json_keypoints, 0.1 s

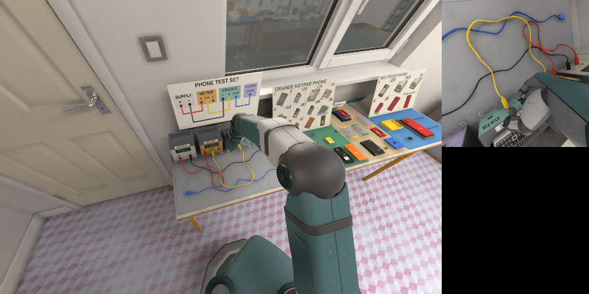R 413 519 79, 71 12 -70, -70 25 -67, 12, tips 17 28 106, 17 66 108, 6 44 75. Base. Head 46 52. Camera -8 227 696, 43 44 -79, 72 -70 0
{"arm": {"points": [327.6, 504.8, 162.5, 423.8, 514.8, 89.7, 401.3, 522.8, 68.1], "thumb": [17.5, 27.9, 106.2], "index": [17.4, 66.4, 108.0], "middle": [6.5, 43.8, 74.7]}, "base": [0.0, 0.0, 0.000], "head": [0.802, 0.909]}

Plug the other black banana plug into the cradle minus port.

{"arm": {"points": [328.9, 506.8, 179.5, 422.4, 512.1, 102.8, 399.2, 518.7, 81.7], "thumb": [17.7, 27.6, 105.9], "index": [17.8, 66.6, 107.6], "middle": [6.5, 44.2, 74.5]}}
